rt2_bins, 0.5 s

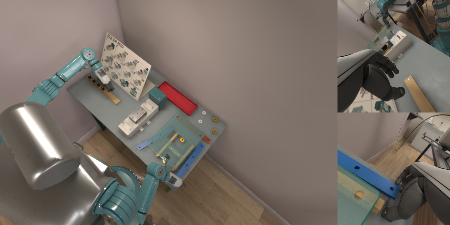R 289 -378 -4, 26 -4 -97, -17 -99 0, 24, tips 16 20 106, 17 74 107, 6 44 74. L 518 254 135, 0 0 -100, 20 98 0, 34, tips 15 -22 124, 24 -72 125, 6 -72 125. Base. Camera 111 -334 1120, 41 16 -90, 49 -87 7

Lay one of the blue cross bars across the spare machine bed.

0 128 128 128 128 128 128 215 128 130 128 129 123 128 128 128 128 128 128 128 128 128 128 162 128 128 128 128 128 128 128 128 128 128 128 128
